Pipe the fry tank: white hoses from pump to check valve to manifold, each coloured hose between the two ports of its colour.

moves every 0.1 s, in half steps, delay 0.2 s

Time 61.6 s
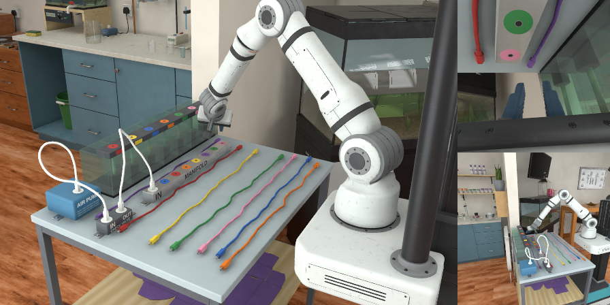C524 R496651633503567574400495508026e549537537

R529542493500500498500
hold
hold
hold
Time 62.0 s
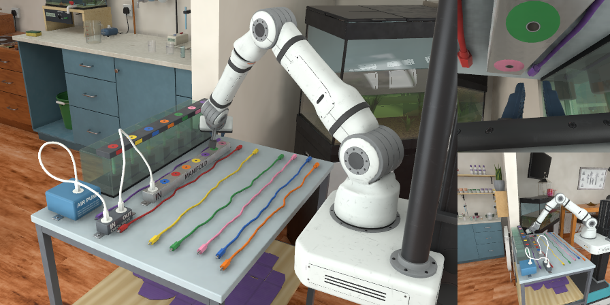C524 R497657639503565576400501503026e547542541

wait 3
R527522477
hold
hold
R526530483
R526540487500502500500
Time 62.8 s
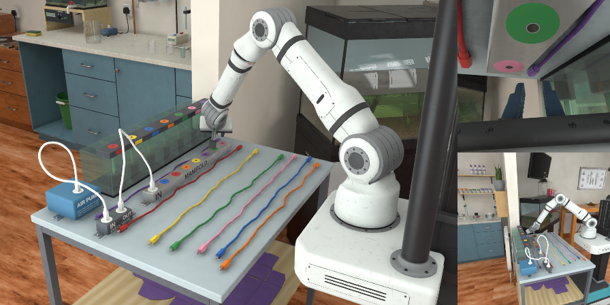C524 R497657639503565576400501503026e547542541

R525546491
R527546491502502500500
R527544491
R527544489
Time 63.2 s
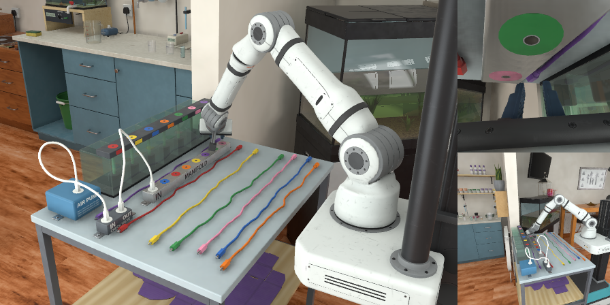C524 R496661641502564577400501502026e546545543

R526540487500502500500
R528536483
R529532479
hold
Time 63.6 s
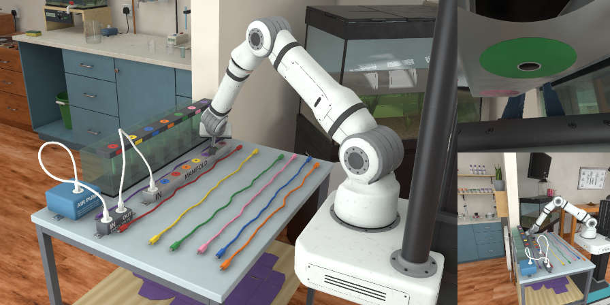C524 R496664643502563577400501502026e545549546

R527526477498502502474
hold
hold
hold
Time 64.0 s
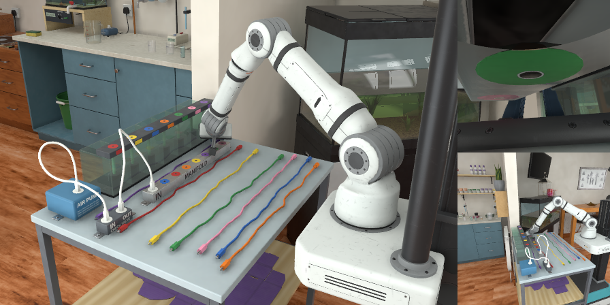C524 R496665644502563577400500502017e545549546

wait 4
R532500472
R536470468
R541436463
R546422455498504500500
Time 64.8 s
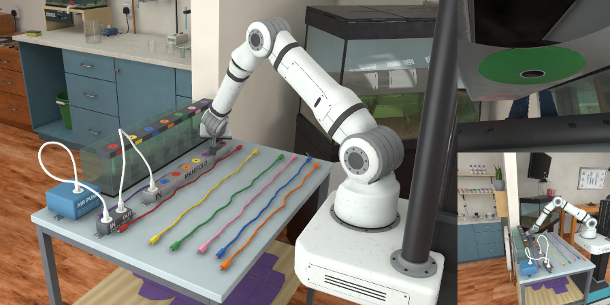C524 R497662643502563577400501502014e547545544

R548414451498506502500
R548414449496508503500
R550414450495508505500
R550414452495508507500
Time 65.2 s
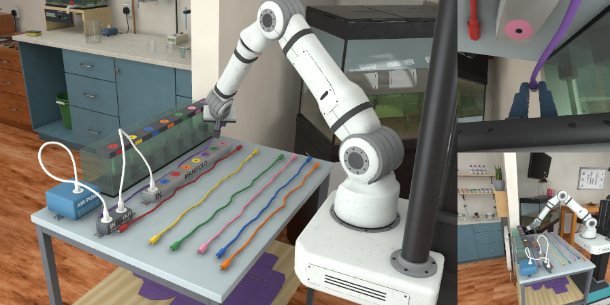C524 R500641638502563577400499503014e556530533

R550412452495510509500
R550412454495512509500
R548412453495512509500
R548410453494512513500
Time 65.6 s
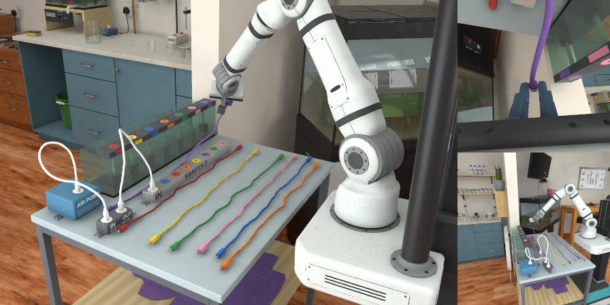C524 R506619632501564577401491509014e568517520

R548404453494512515500
R550398456494514515500
R550392456496514516500
R550388456496512516500
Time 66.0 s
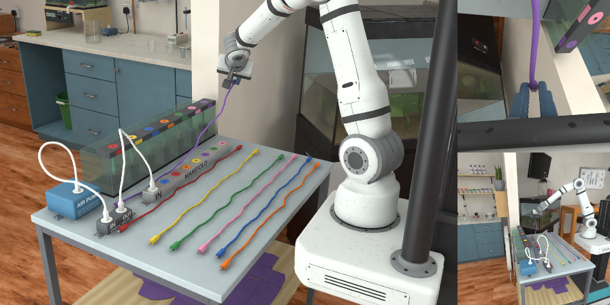C524 R512598624499566575403480517014e580509506

R550384456496512518500
R550380456496512520500
R552378454498512520500
R556378452498512520500
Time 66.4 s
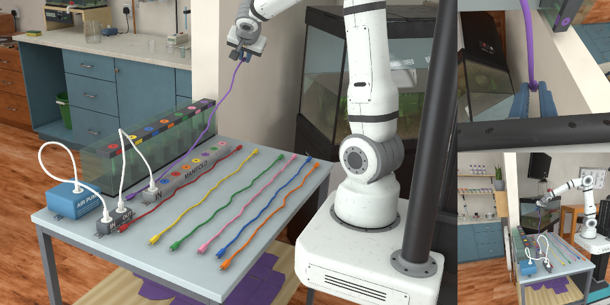C524 R520577617498568573408470526014e592506492

R558380453495514522500
R560380453495514524500
R562382451495514526500
R565384449493516527500
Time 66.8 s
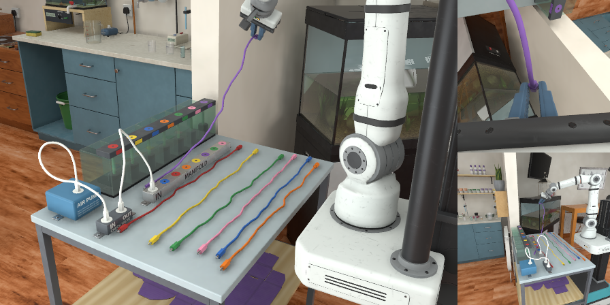C524 R528557608496571571416460536014e602505479

R566390452490518529500
R564400455488520531500
R555416462486520531500
R544436473486520533500
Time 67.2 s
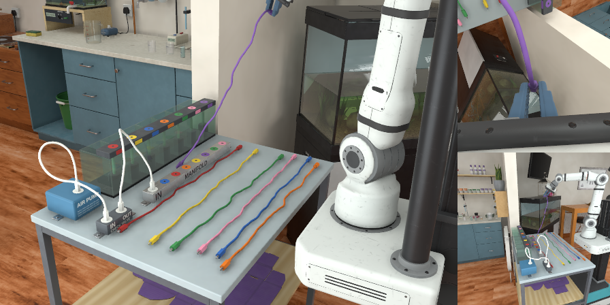C524 R538538599491574567429449547014e607506469

R527466491484520532500
R509490505484520532500
R489516523482520530500
R471536537482520530500
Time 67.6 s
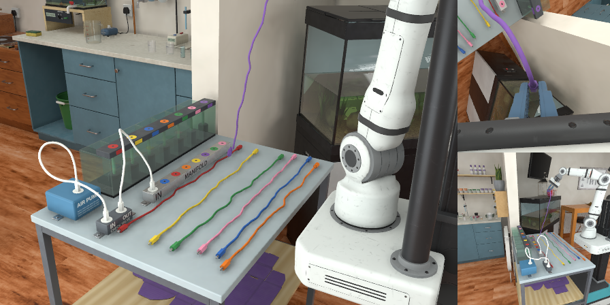C524 R543529595484578561449441562014e606506468

R458556547482520530500
R449566552484518528500
R445572554487516527500
R445572554487514525500
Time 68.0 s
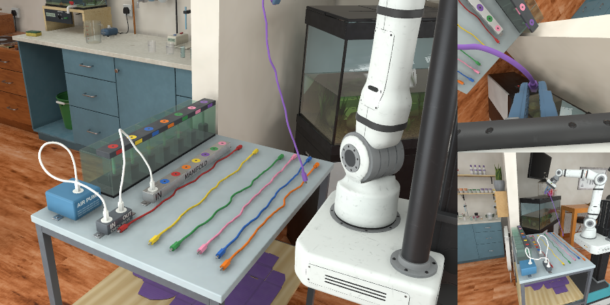C524 R534538602476581554471441575014e601505478

R447572554485514522500
R449570554487512521500
R449576554486512518500
R452582551486512518500
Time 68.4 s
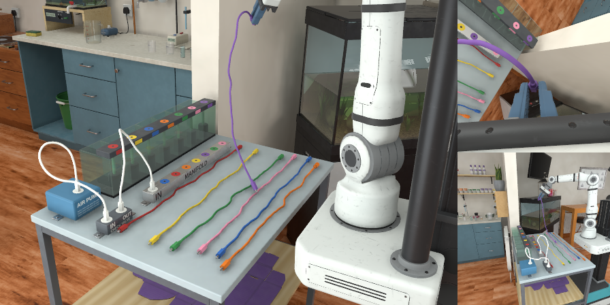C524 R520554614469582549489446583014e594506493

R454586549484514518500
R456588547484514518500
R458592545482514518500
R462600544482514518500
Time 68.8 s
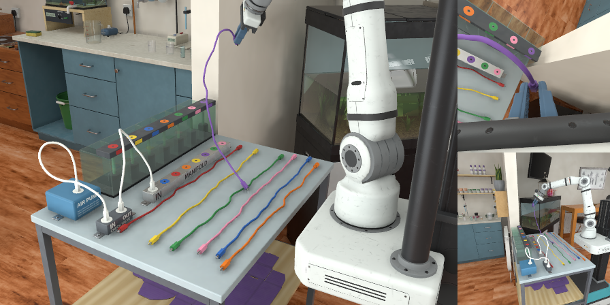C524 R508572625463582544503454589014e586509509

R465608540480516518500
R467614536476516517500
R472620531474518517500
R477624527472520517500
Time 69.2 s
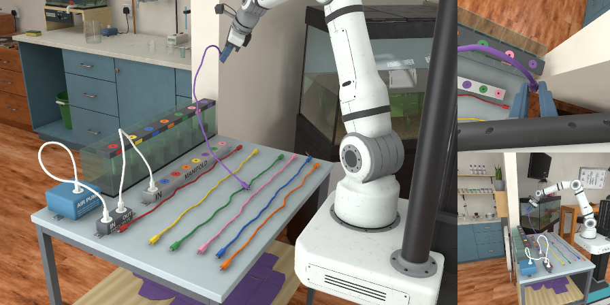C524 R497590636457581540519465592014e578517525

R482624518468522518500
R489624509466522518500
R496620498468520514500
R504614486471518511500
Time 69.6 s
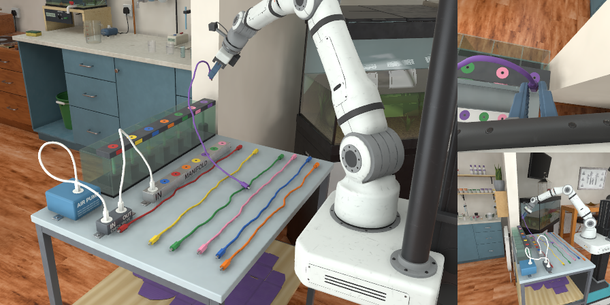C524 R488608647451580534536483592014e571528540

R511604475473512507500
R518594468477506503500
R523576460
hold
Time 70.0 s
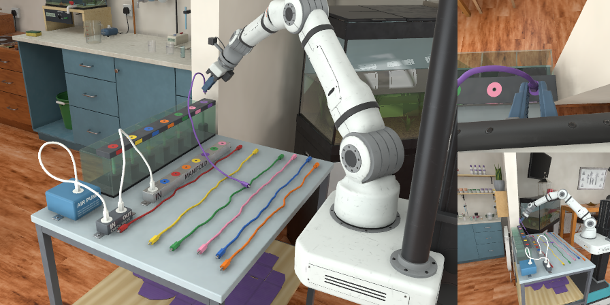C524 R484620653446579531548498588014e567536548

R526552453489496495500
hold
hold
hold
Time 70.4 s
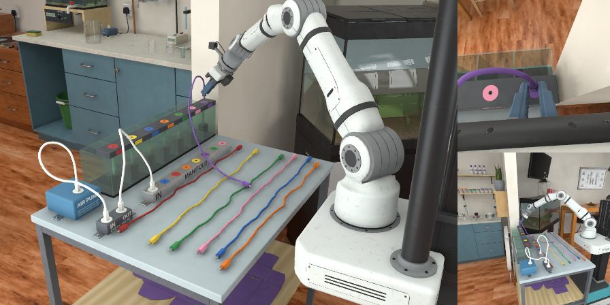C524 R484622653446578531550500587014e567536548

R526556455
R525560457490494497500
R525564457
R526564455490494497500
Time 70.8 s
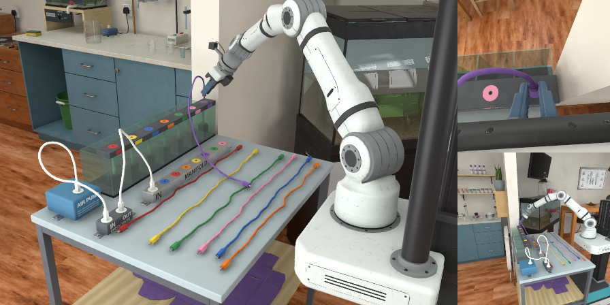C524 R484623653445578531549500587014e567536549

R526564453
R526564455
R526564455
R526564455
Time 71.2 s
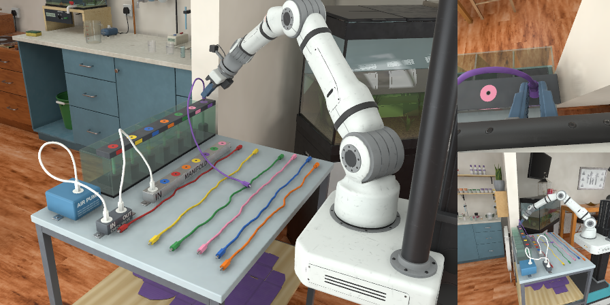C524 R484625653444577532550500587014e567537549

R526564455
R526566455491492493500
R526568455
R526570455
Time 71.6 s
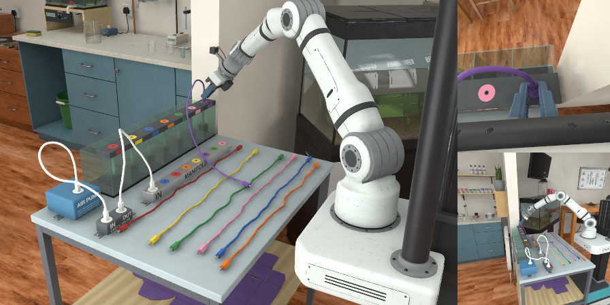C524 R484626653444577532550500587014e567538550

R526572455
R524574455
R524574455
hold
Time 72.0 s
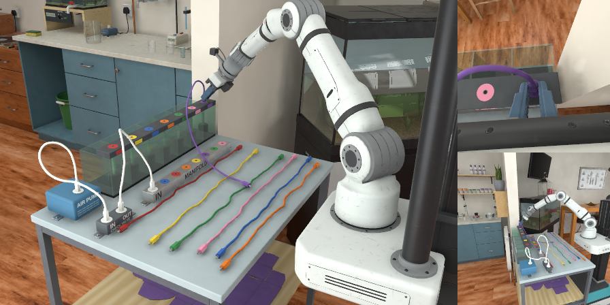C524 R484628653444576532550500587014e566538550

hold
R526562455
R526560455489492493513
R526558455
hold
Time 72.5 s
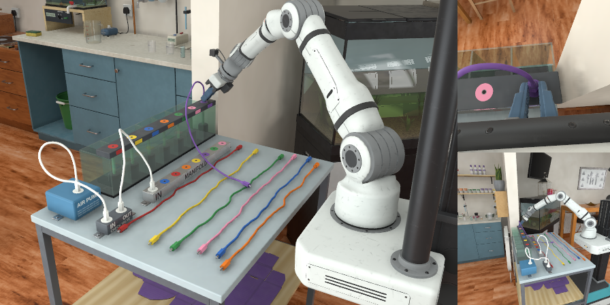C524 R484628653444577532550500587014e566538550

hold
hold
hold
hold
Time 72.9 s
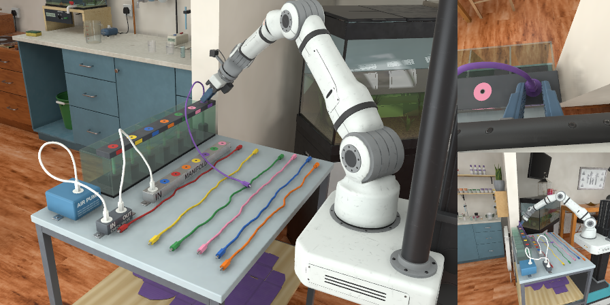C524 R484629654445577532550500587027e567538550

hold
R539534444489492493500
R555512432485494490500
R568498418476500481500
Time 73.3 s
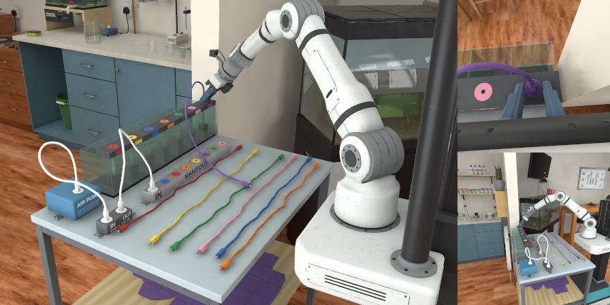C524 R485628653445577531550500587027e567537549

R574500406467502470500
R573506400462502463500
R573508394460502463500
R572512388460502463500
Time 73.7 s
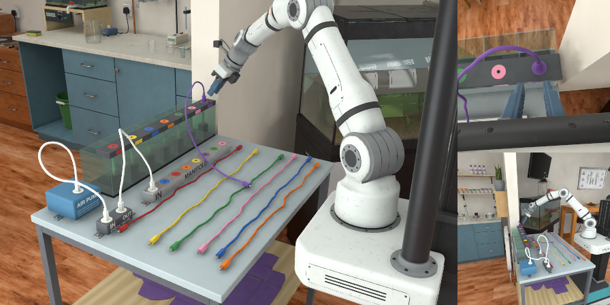C524 R493618643456587523552503586027e571529542

R568518383462504461500
R561526378462504461500
R556534374462504461500
R552542369460502461500
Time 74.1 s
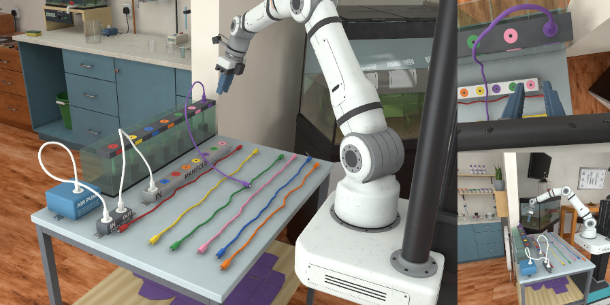C524 R501615629477597507555507583027e571525537

R550548369461502459500
R546554367463504459500
R544558366463504459500
R545558364463504459500
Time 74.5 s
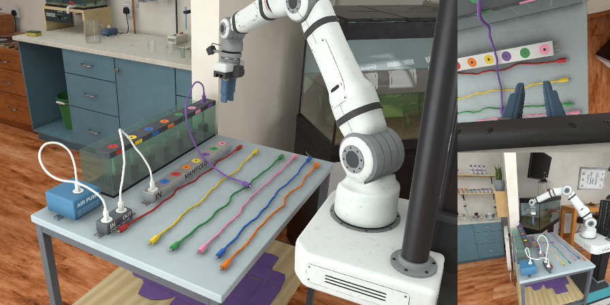C524 R505619611500599489559509580027e567525534

R546558367463504459500
R550560367465504459500
R552564367465504457500
R556570368465504457500
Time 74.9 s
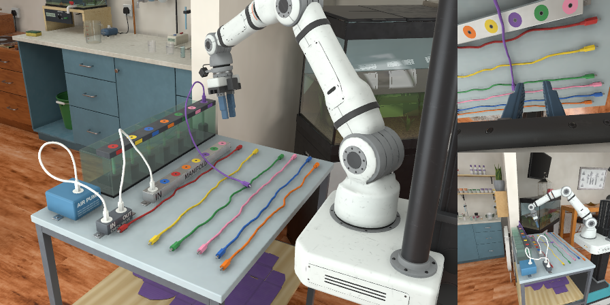C524 R507628593522593472564508577027e560528533

R558576368465504457500
R564582371465504457500
R567586375467506458500
R566582385469506460500
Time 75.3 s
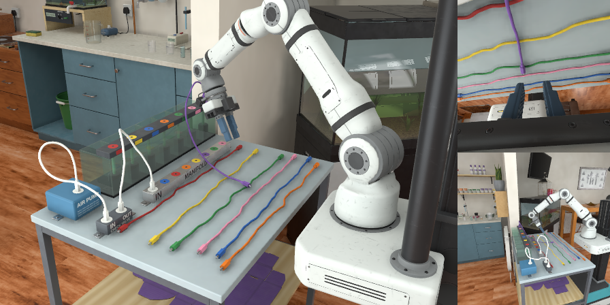C524 R511640574541580456567505574027e552534535

R565572399472506462500
R560560419478504469500
R554546436483504476500
R548528449486502484500
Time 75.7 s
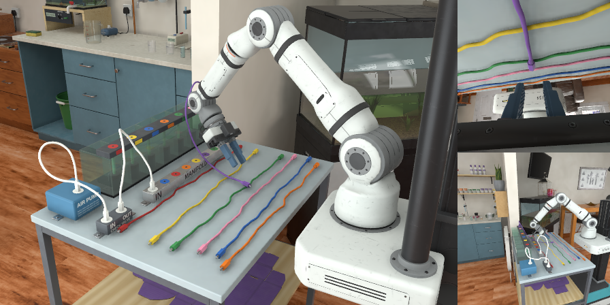C524 R516653561554565446571501571027e544543538

hold
hold
hold
R541518461
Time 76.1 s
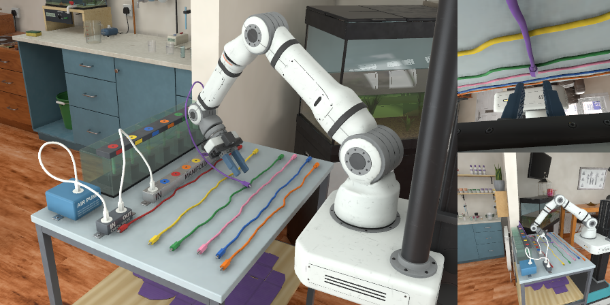C524 R517655559555562444571500570027e542545539

R545528457
R550536456
R550534456
R547528457
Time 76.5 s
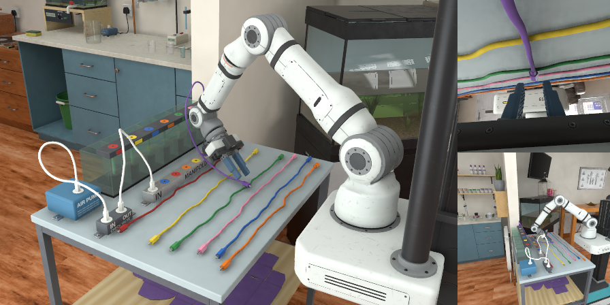C524 R519659558555562444571500570027e542546540

R543522459
hold
hold
hold
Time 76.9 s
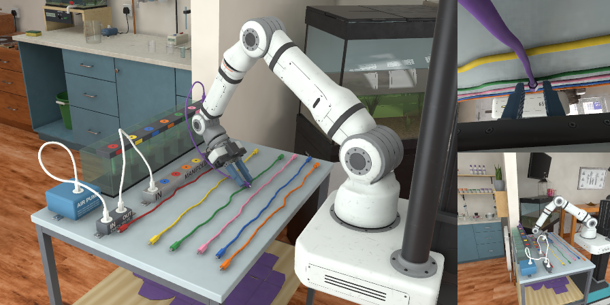C524 R521663556555561444571500570027e541548541

R534504468493500491474
hold
hold
hold
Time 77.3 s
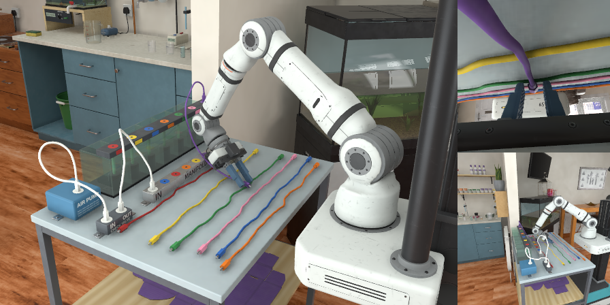C524 R520663556556561444571500570025e541548541

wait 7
R536504466
hold
hold
hold
R534482472492498499500
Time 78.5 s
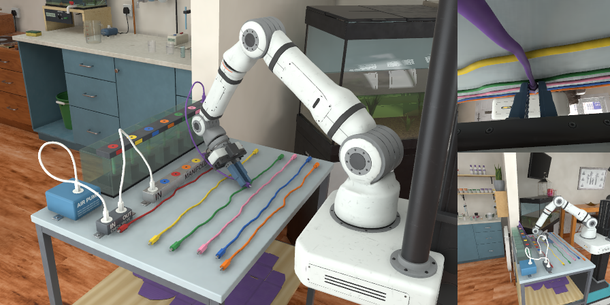C524 R521663556556561444571500570013e541548541

R531458476493494505500
R526436481496490516500
R520430486497486522500
R513432495499486526500
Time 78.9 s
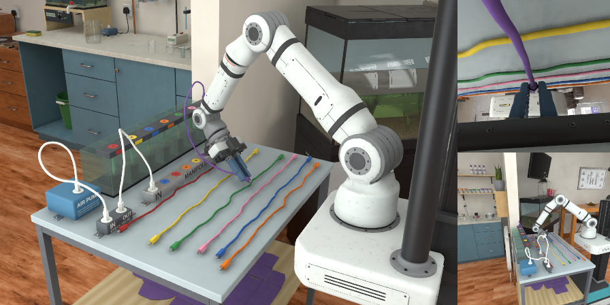C524 R520656557552567447568505573013e545540537

R510438501501486528500
R507452505500486530500
R503466506502486531500
R501482508503488529500
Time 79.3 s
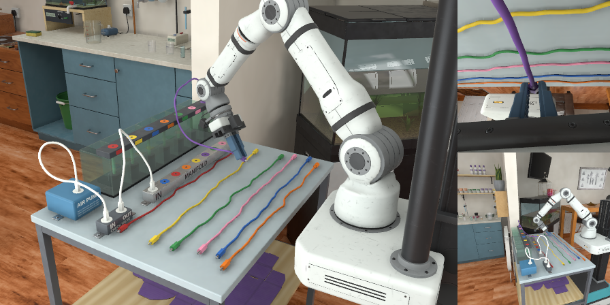C524 R515641563539581456557516581013e555528529

R499492510505488529500
R499498512504488531500
R497498512504488533500
R497500512506490533500
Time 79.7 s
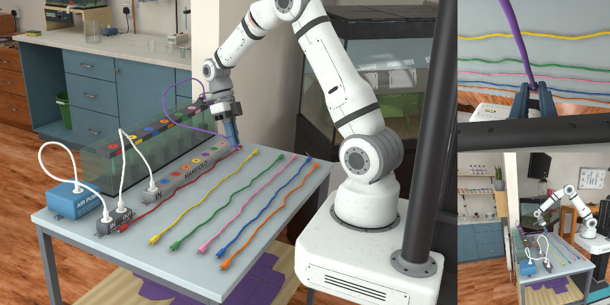C524 R510636571521592466544522587013e561523525

R494502513508490531500
R492504513508490531500
R490506515508490533500
R490510517508490533500
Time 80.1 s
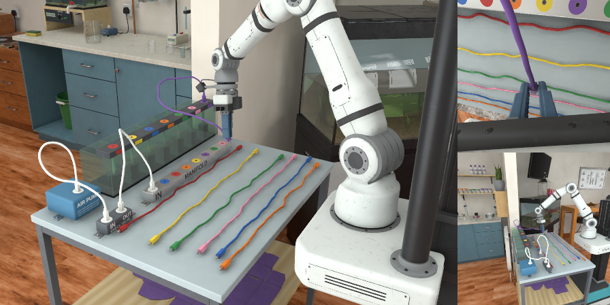C524 R504633578499597475531524592013e567519523

R490514519510490533500
R487524523510490533500
R485532524512490534500
R483538524512490534500
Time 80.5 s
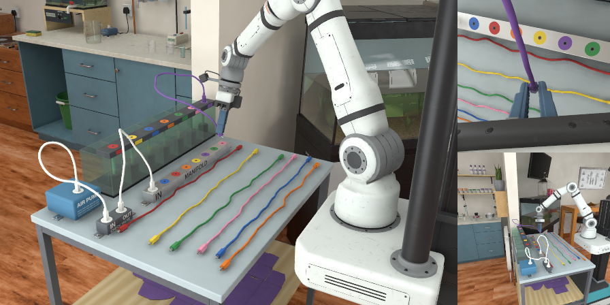C524 R498633586476596484518520596013e570519524

R481542524512490534500
R483546522514488534500
R485546520514488534500
R490546515514488532500
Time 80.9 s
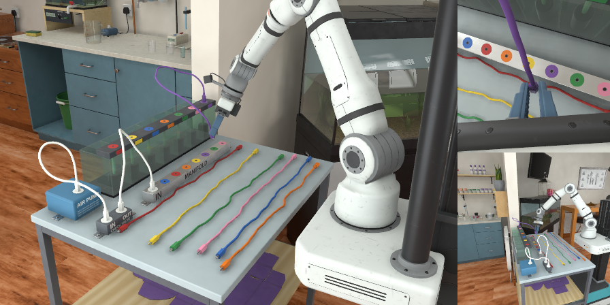C524 R491640594455589492507512599013e569522530

R493546511515488530500
R498546504511492522500
R502542498507494513500
R507528493503496506500
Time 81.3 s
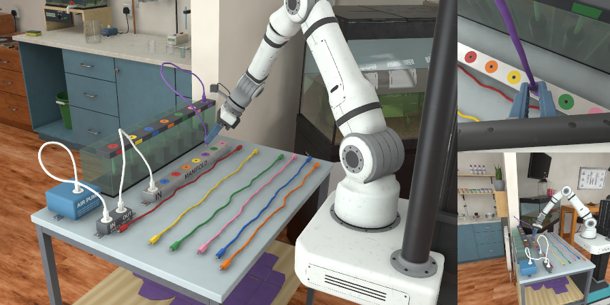C524 R488648599438579498499502600013e568527538

hold
hold
hold
hold
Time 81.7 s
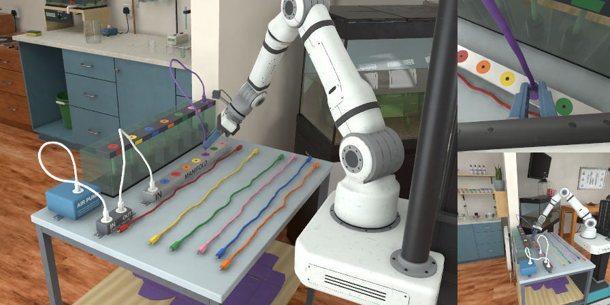C524 R487650599436577499499500600013e567529540

hold
R510508485
hold
hold
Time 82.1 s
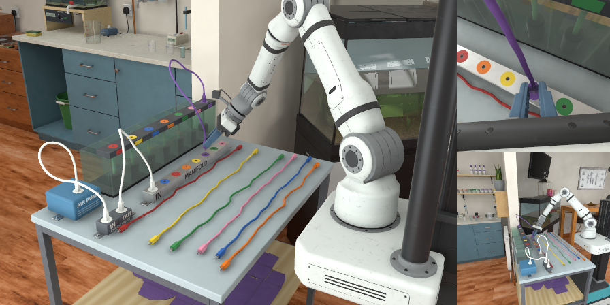C524 R487650599436577499499500600013e567529540

hold
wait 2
R514512488
R514516488502496500500
R514520488
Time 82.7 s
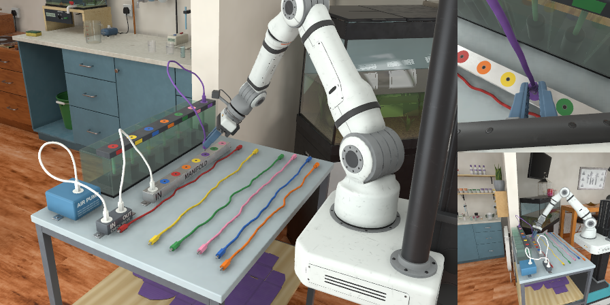C524 R487651599436577499499500600013e567529540

R512522487
R512520487
R512520487
R512520487
